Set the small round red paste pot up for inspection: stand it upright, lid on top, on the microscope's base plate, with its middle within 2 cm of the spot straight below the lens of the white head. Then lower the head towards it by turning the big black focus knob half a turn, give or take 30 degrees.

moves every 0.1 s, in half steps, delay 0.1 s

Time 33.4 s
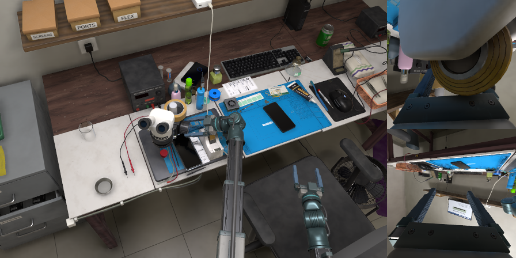C559 R629802389513526596401500513080e621785303 L504817443415549516489513402066e556785407

hold
L501496497500500500497
hold
L501496497500500500497
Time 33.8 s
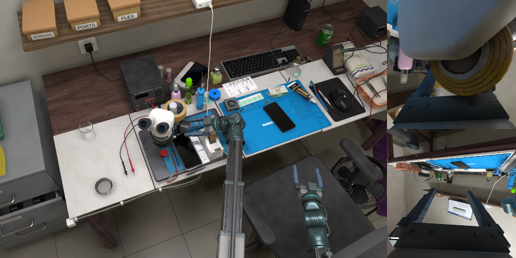C559 R629802389513526596401500513080e621785303 L504817443415549516489513402061e556785407

hold
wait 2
L501498497492500501500
L499498498484500502500
L499498498474500504500
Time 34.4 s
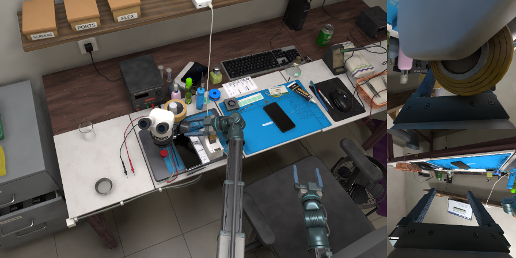C559 R629802389513526596401500513080e621785303 L504817443414549514489509401061e556785409

L499498498467502505500
L497498497465502504500
L497498497464502502500
L497498497463502500500
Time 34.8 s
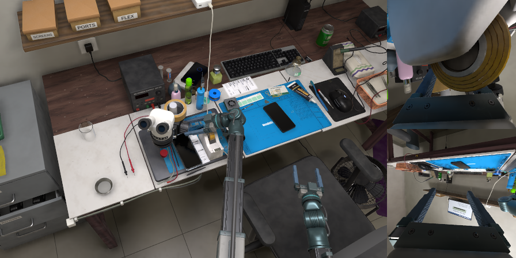C559 R630802389513526596401500513080e621785303 L504817443413549504488486402061e557785416

L497498497463504500500
L495498498464504497500
L495498498464504497500
L495498498464504495500
